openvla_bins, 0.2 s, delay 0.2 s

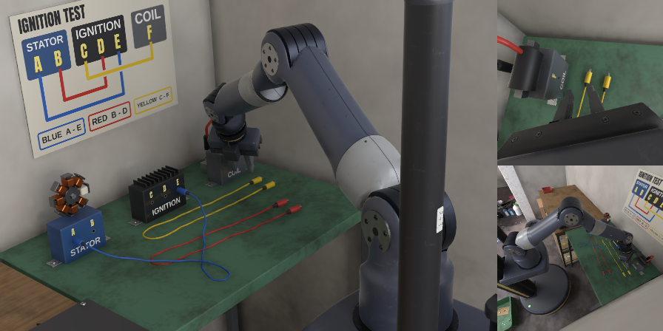R -14 1 1824, 17 59 79, 96 8 -27, 28. Base. Camera 774, -5 -92 -39

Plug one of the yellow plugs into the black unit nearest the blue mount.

133 131 134 128 141 134 64 128 128 128
